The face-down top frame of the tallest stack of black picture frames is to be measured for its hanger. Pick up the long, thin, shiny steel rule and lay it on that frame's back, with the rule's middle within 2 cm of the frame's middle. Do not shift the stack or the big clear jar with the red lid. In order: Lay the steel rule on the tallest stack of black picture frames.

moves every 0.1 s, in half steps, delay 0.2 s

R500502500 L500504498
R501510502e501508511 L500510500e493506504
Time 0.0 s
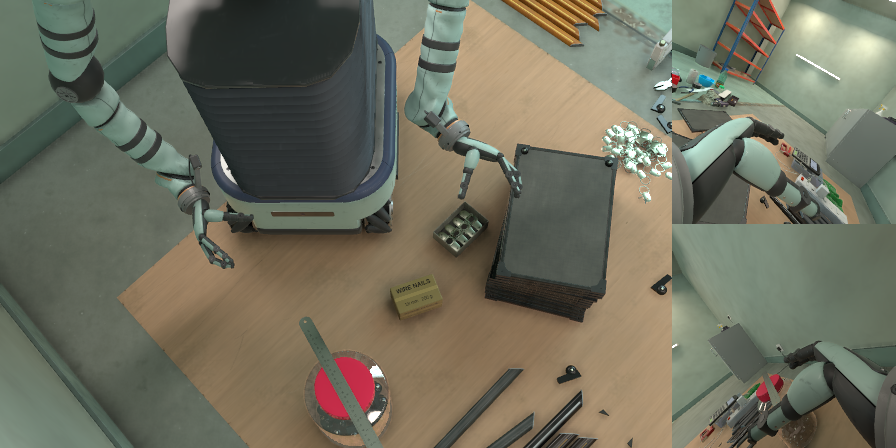C565 R421823391594512467467493406081t513490603i518589604m503590605e362757441 L539809403502518402400500498081t513510603i518411604m503411605e525745484

R501526504502500500500e500526525 L501526504502500500500e483518508
R501538502e494542532 L501538502e479528509
R500534498e491542529 L500534498e479532509
R500518494e492528523 L501518496e482520508
R499502494498500500500e499508514 L501504496498500500500e486506505
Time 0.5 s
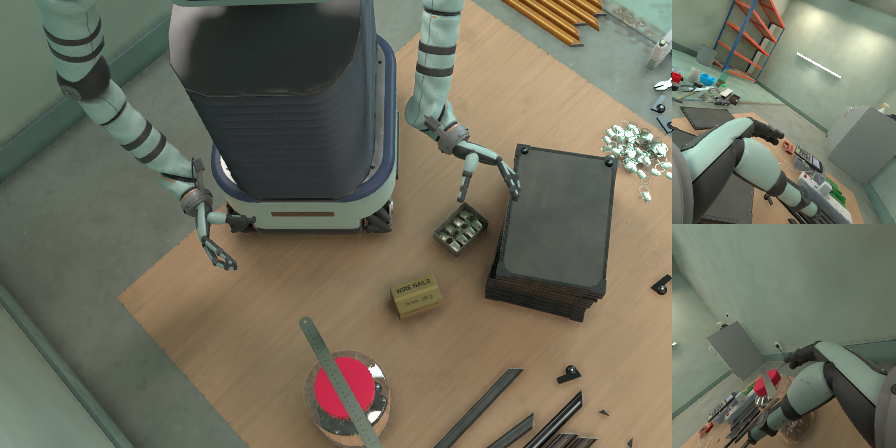C565 R421830391594513467468494406081t513490603i518589604m503590605e361765447 L539815404502519402400500498081t513510603i518411604m503411605e521751485

Re505500505
hold
hold
L500504498
Le511500498
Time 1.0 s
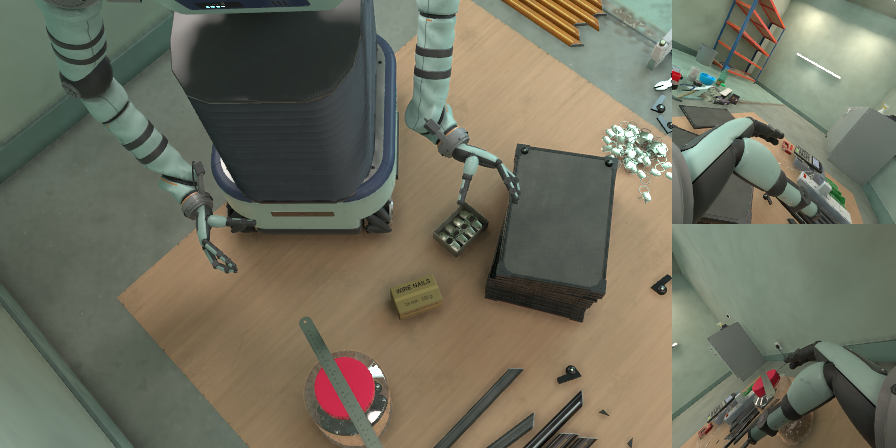C565 R421830391594512467468493406081t513490603i518589604m503590605e361766449 L539815403502518402400500498081t513510603i518411604m503411605e520752486

Le537498491
Le556496481
Le560496472
L497504495501500502500t500497501i500503501m500504500e552498472
L487508486502500509500t500491501i500509501m500509500e528502480
